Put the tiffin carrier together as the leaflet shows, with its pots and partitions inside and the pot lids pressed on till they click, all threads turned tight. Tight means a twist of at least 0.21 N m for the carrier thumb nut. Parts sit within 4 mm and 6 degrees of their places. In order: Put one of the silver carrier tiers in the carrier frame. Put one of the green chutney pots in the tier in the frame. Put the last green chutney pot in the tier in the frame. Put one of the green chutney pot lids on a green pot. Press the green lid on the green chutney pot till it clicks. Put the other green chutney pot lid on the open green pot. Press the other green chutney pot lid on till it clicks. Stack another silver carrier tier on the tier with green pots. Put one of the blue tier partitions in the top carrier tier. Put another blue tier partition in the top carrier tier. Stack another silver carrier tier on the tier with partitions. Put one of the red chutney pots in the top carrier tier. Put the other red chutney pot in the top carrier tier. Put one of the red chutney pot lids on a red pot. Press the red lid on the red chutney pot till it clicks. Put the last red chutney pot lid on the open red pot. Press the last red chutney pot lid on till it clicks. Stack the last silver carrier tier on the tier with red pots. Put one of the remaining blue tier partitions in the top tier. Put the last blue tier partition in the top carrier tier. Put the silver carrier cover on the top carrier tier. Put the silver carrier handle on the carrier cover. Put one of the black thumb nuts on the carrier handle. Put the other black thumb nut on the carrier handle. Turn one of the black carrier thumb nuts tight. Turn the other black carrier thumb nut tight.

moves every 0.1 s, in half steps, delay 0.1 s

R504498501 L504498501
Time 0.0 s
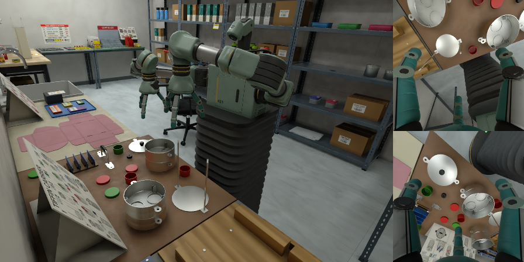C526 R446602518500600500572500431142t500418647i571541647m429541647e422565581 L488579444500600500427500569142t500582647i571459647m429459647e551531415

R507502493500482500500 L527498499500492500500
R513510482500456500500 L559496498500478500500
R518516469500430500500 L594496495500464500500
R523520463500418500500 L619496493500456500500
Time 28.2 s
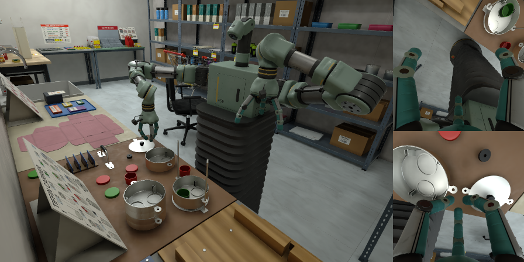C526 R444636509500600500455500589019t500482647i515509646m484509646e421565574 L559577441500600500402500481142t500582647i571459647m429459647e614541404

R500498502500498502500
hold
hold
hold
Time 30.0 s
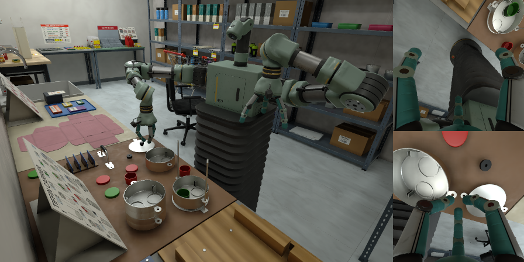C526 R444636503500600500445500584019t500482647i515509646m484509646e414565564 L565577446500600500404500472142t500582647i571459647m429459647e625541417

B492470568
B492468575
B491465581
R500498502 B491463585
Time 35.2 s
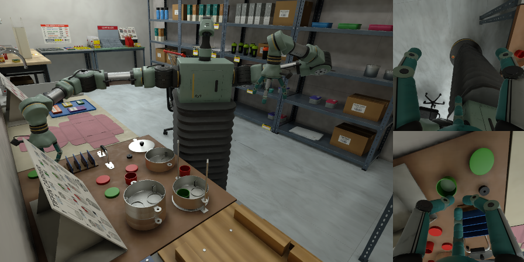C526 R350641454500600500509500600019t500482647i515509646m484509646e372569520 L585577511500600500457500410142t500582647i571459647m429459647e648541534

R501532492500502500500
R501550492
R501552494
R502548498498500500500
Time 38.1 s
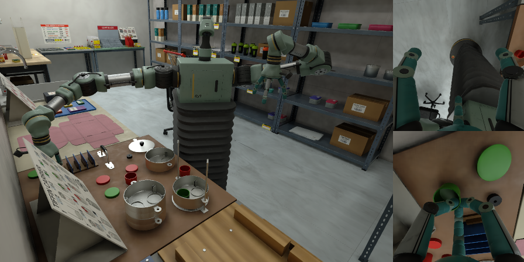C526 R350652452500600500509500600001t500492646i507505645m493505645e373571517 L585577511500600500457500410142t500582647i571459647m429459647e648541534

R506382503
R516364501
R533362498500498500500
R564378493502490500500
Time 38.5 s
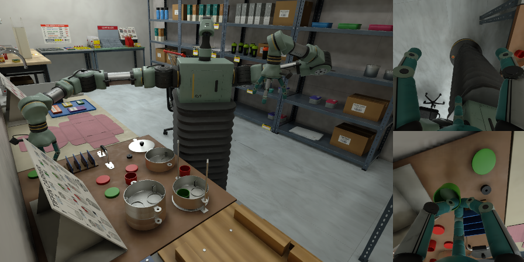C526 R351634452500600499509501600001t500492646i507505645m493505645e371567521 L585577511500600500457500410142t500582647i571459647m429459647e648541534

R594402488502478500500
R621434485502462500500
R635460484500450500500i493493495m507493495
R643480483500442500500
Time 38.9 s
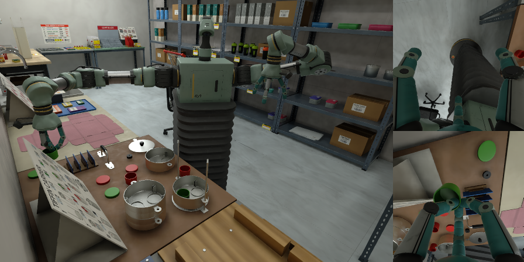C526 R366619450500600500496500600001t500492646i507505645m493505645e372566520 L585577511500600500457500410142t500582647i571459647m429459647e648541534

R645490483500438500500
R647494484500438500500
R647494484500438498500e520490447 Le500502498
R647494484500438498500
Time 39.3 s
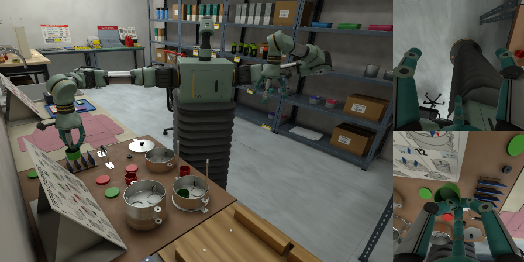C526 R389617447499600499462500593001t500492646i507505645m492505645e374566515 L585577511500600500457500410142t500582647i571459647m429459647e648541534

R648494482500438498500
R646494481500436500500
R646494481500438500500
R645494483500438500500
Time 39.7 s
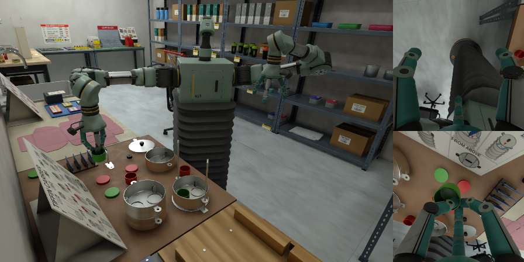C526 R413617443500600500433500574001t500492646i507505645m492505645e379564503 L585577511500600500457500410142t500582647i571459647m429459647e648541534

R645494483500438500500t500509495i494492495m507493495
R647494484500438498500
R647494484500438498500
R645494483500438498500
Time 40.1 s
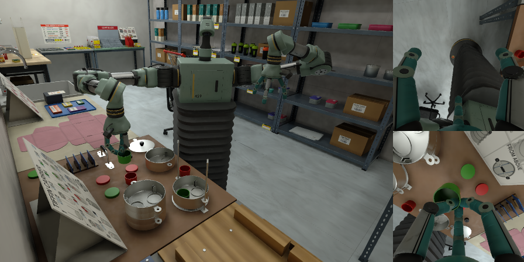C526 R436616440500600500411500546001t500492646i507505645m492505645e389562489 L585577511500600500457500410142t500582647i571459647m429459647e648541534

R645496483500436500500
R645496483500436500500
R646494481500438500500
R646494481500438500500
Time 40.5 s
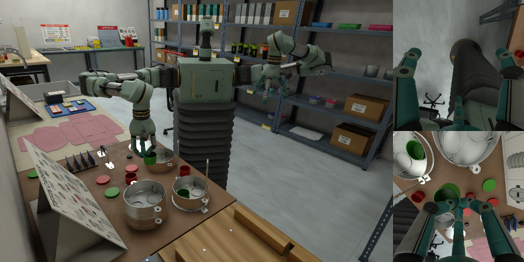C526 R460616437499600500401499512001t500492646i507505645m492505645e404560474 L586577511500600500457500410142t500582647i571459647m429459647e648541534

R644496481500438500500
R643502483498438498500
R639514484498438498500
R626542486498438498500i495493496m506492496
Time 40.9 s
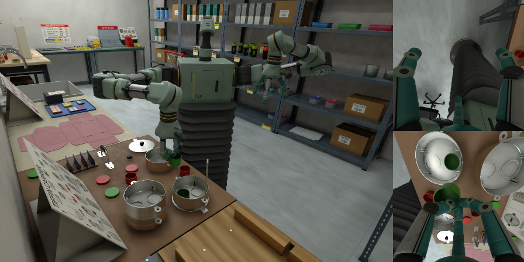C526 R484616433499600500403499477001t500492646i507505645m492505645e423559463 L586577511500600500457500410142t500582647i571459647m429459647e648541534

R608572489500438500500
R575596491500442500500
R543600496500448500500
R518574499498464498500
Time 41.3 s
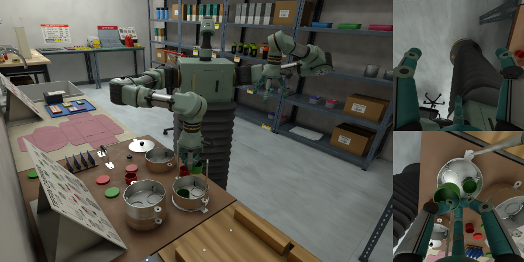C526 R501627431499600500416499445001t500492646i507505645m492504646e437565458 L586577511500600500457500410142t500582647i571459647m429459647e648541534

R504540501
R500510502498494498500
hold
hold
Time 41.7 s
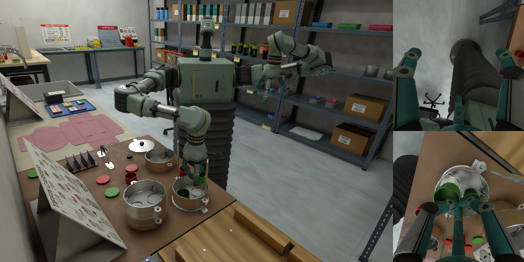C526 R502635431500600500423500436001t500492646i507505645m492504646e437568458 L586577511500600500457500410142t500582647i571459647m429459647e648541534

hold
hold
R498498502
R494498501
hold
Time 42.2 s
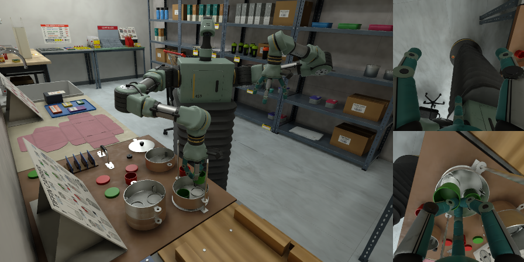C526 R502635431500600500423500436001t500492646i507505645m492504646e437568458 L586577511500600500457500410142t500582647i571459647m429459647e648541534

hold
hold
Ri496493497
hold
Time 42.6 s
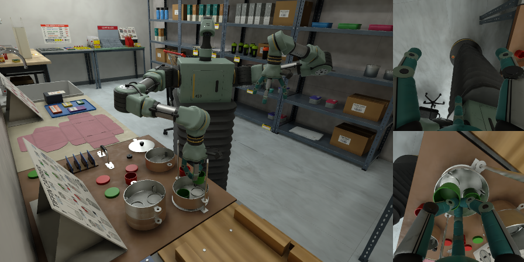C526 R502635431500600500423500436001t500492646i507505645m492504646e437568458 L586577511500600500457500410142t500582647i571459647m429459647e648541534

hold
R495528503505500495500
R493558505510500492500
R491576504512500492500
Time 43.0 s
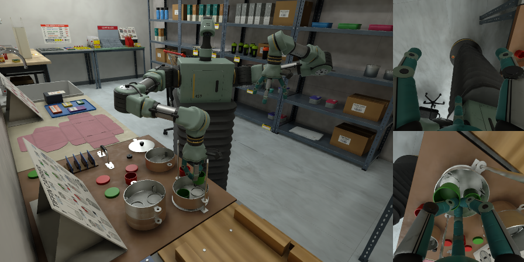C526 R502638431502600502423503436001t500492646i508505646m492504646e436571458 L586577511500600500457500410142t500582647i571459647m429459647e648541534

R493570503
R495554503
R497542504
hold
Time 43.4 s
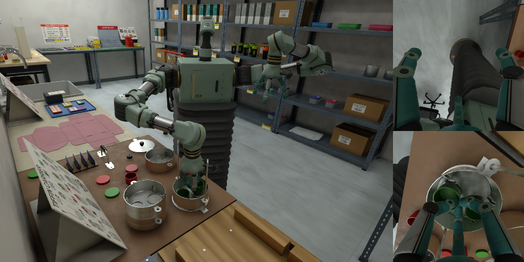C526 R501649431504600505423506436001t500492646i508505646m492504646e436578459 L586577511500600500457500410142t500582647i571459647m429459647e648541534

R500510502
hold
R500500502
R498500502
hold
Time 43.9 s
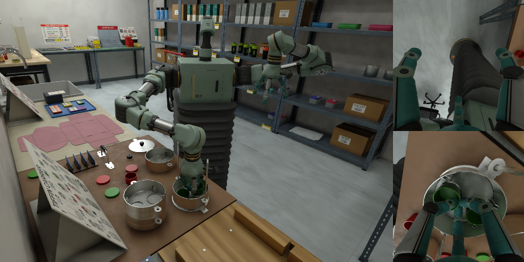C526 R501650431504600505423506436001t500492646i507504646m492504646e436578459 L586577511500600500457500410142t500582647i571459647m429459647e648541534

Rt500505497i498496498m502496498
R498498502t500500501i499500500m501500500
Rt500499500i501501500m499501500
R498496502t500497500i503501500m497501500
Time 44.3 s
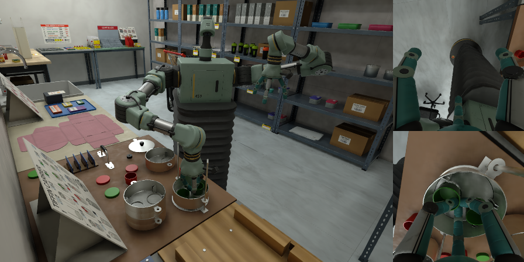C526 R501650431504600505423506436003t500490647i508505646m492505646e436578459 L586577511500600500457500410142t500582647i571459647m429459647e648541534

R498482502t500497499i504502500m496502500
R498454502500502500500
R499418504498508500500t500497500i502501500m499501500
R499384504500518502500m499501500
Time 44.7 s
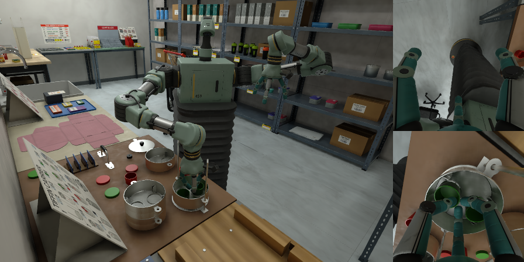C526 R501645431504600505423506437010t500487647i511507646m488507646e436575459 L586577511500600500457500410142t500582647i571459647m429459647e648541534

R493364505500524502500i501500500e492430499
R481356505500528502500i501500501
R452378506500528502500m499500501
R415414509500528502500
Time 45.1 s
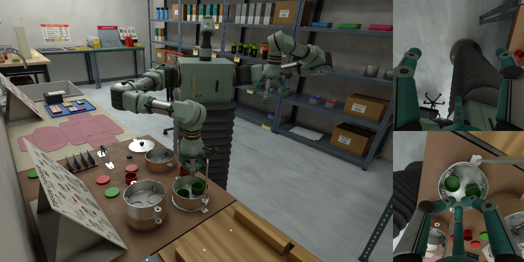C526 R499624432504600504415505448012t500485647i512507646m488507646e433563459 L586577511500600500457500410142t500582647i571459647m429459647e648541534

R384464512499530504500
R367506515499530504500
R361536514499530504500
R361552514500530502500
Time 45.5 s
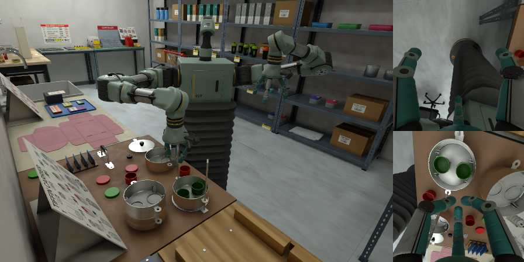C526 R479621433502600503407503463013t500485647i512507647m487507647e416561466 L586577511500600500457500410142t500582647i571459647m429459647e648541534

R364556512500530502500
R365558515498528502500
R367556515497528504500
R365556515497528504500
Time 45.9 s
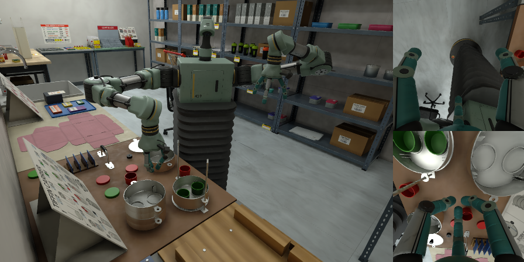C526 R457631435502600501402502479013t500485647i512507647m487507647e400567477 L586577511500600500457500410142t500582647i571459647m429459647e648541534

R365556515499530504500
R365556515500530502500
R370554513498528502500
R378550511498526502500
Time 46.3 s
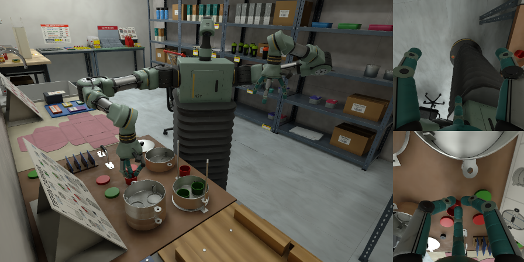C526 R436640437501600501400501495013t500485647i512507647m487507647e389571489 L586577511500600500457500410142t500582647i571459647m429459647e648541534

R405538509498520502500
R444522508
R477508504
R495500503500502502500
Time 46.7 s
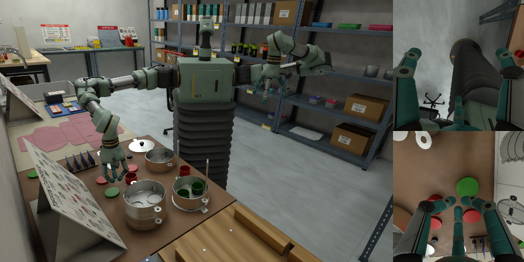C526 R423646438500600500400500504013t500485647i512507647m487507647e384572495 L585577511500600500457500410142t500582647i571459647m429459647e648541534

hold
hold
Rt500497500i503502500m498502500
hold
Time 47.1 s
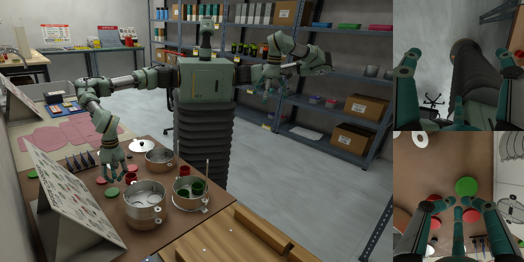C526 R423646438500600500400500505014t500485647i513507647m487507647e384572495 L586577511500600500457500410142t500582647i571459647m429459647e648541534

Rt500497500i506503503
Rt500496500i506503502
Ri506503502
Ri506504502
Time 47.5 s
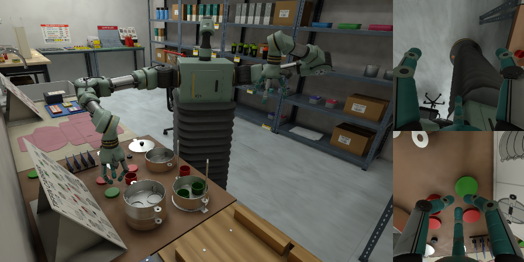C526 R423646438500600500400500505023t500480647i519511649m485509647e384572495 L585577511500600500457500410142t500582647i571459647m429459647e648541534

Ri506504502
Ri506504502
Ri505503501
Ri504502500
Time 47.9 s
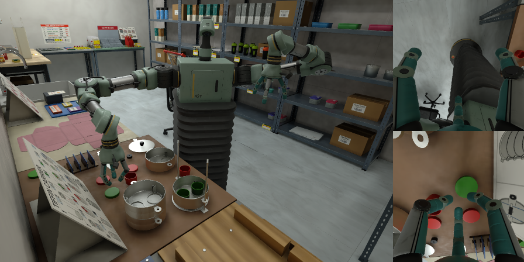C526 R423646438500600500400500505029t500480647i526515651m485509647e384572495 L585577511500600500457500410142t500582647i571459647m429459647e648541534

Ri504502500
Ri504502500
Ri504503500
Ri504503500
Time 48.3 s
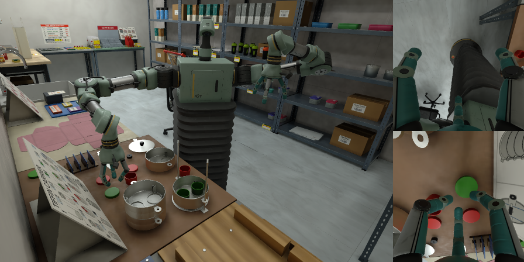C526 R423646438500600500400500505032t500480647i530517651m485509647e384572495 L585577511500600500457500410142t500582647i571459647m429459647e648541534

Ri504503500
Ri505502500
R504496503i505502500
Ri505502500
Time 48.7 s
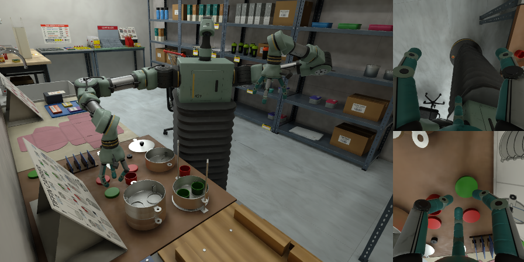C526 R423646438500600500400500505036t500480647i535520651m485509647e384572495 L585577511500600500457500410142t500582647i571459647m429459647e648541534

Ri504503500
Ri504503500
R502498502i504503500
Ri504502500
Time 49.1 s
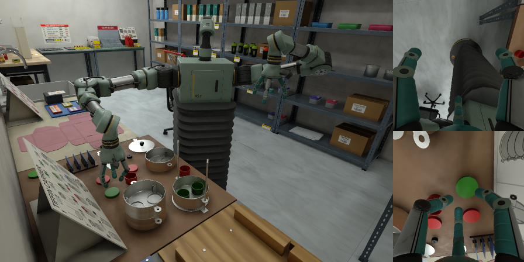C526 R424646438500600500400500505040t500480647i540523651m485509647e384572495 L585577511500600500457500410142t500582647i571459647m429459647e648541534

Ri504502499
Ri504502499
Ri504502499
Ri504502499
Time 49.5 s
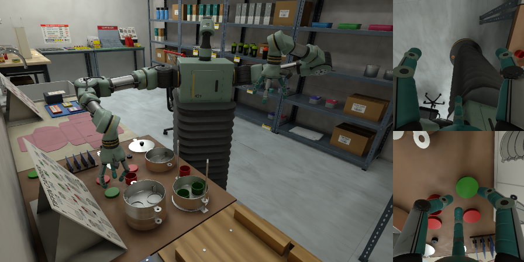C526 R424646438500600500400500505043t500479647i544525650m485509647e384572495 L585577511500600500457500410142t500582647i571459647m429459647e648541534

Ri504503499
Ri505503499
Ri505503499
Ri505503499
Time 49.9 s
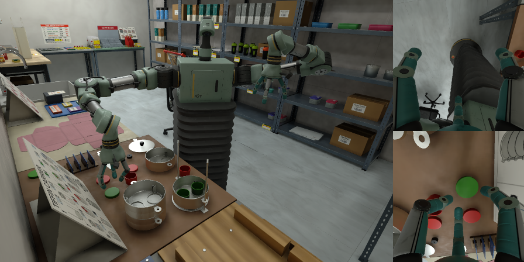C526 R424646438500600500400500505047t500479647i549529649m485509647e384572495 L585577511500600500457500410142t500582647i571459647m429459647e648541534

Ri505503499
Ri505503499
Ri505502499
Ri504502499
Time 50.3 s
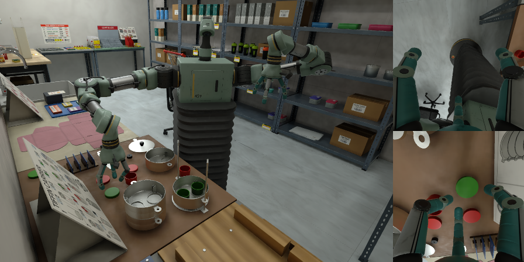C526 R424646438500600500400500505051t500479647i555532648m485509647e384572495 L585577511500600500457500410142t500582647i571459647m429459647e648541534

Ri504502499
hold
hold
R500524502
R500552500
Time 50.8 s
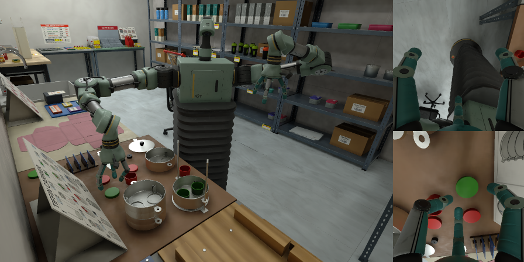C526 R424646438500600500400500505054t500479647i558533647m485509647e384572495 L585577511500600500457500410142t500582647i571459647m429459647e648541534

R500568500
R500564500
R500540502
hold
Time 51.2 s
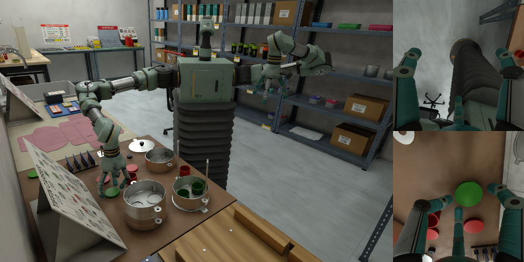C526 R423657438500600500400500505054t500479647i558533647m485509647e385577493 L585577511500600500457500410142t500582647i571459647m429459647e648541534

hold
hold
Rt500503500i496498501m503498500
Ri493496501
hold
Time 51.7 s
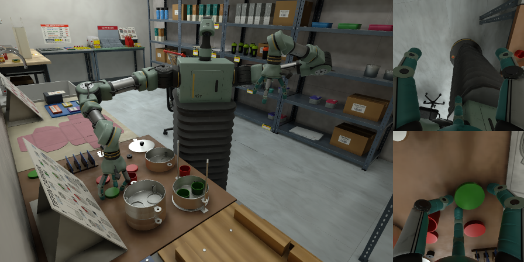C526 R423657438500600500400500505049t500481647i556532648m487508647e385577494 L585577511500600500457500410142t500582647i571459647m429459647e648541534

Ri494496501
Ri495497500
Ri494497501
Ri494497500m502500499
Rt500501499
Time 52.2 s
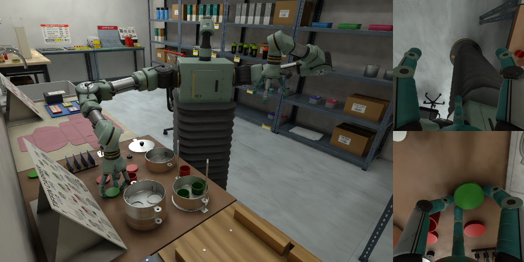C526 R423657438500600500400500505044t500482647i551529648m487507647e385577494 L585577511500600500457500410142t500582647i571459647m429459647e648541534

Rt500502499m503500498
Rm504500498
Rt500503499m505500498
Rt500503500
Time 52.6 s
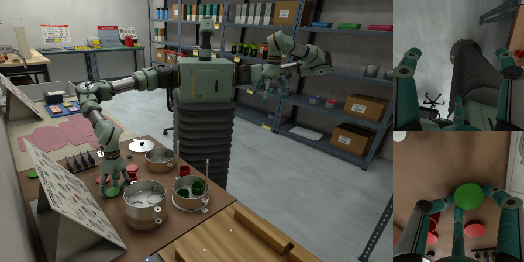C526 R423657438500600500400500505043t500483646i550529648m488507646e385577494 L585577511500600500457500410142t500582647i571459647m429459647e648541534

hold
hold
R502476502500494500500
R506452501500484500500
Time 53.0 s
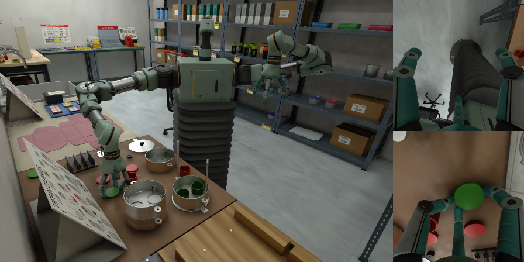C526 R423657438500600500400500504043t500484647i551529648m488507646e385577494 L585577511500600500457500410142t500582647i571459647m429459647e648541534

R516416501500468500500
R532394502500456500500
R555384502500446500500
R573386501500440500500
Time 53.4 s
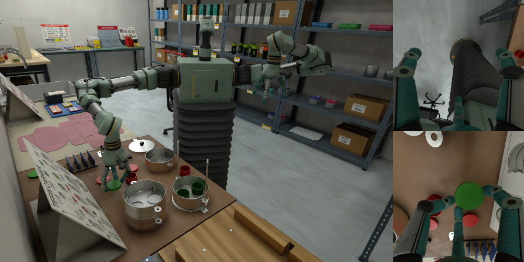C526 R427643438500600500401500484043t500484647i551529648m488507646e385571493 L585577511500600500457500410142t500582647i571459647m429459647e648541534

R591396500500438500500
R604404498500438500500
R612412500500440500500
R616416498500440500500
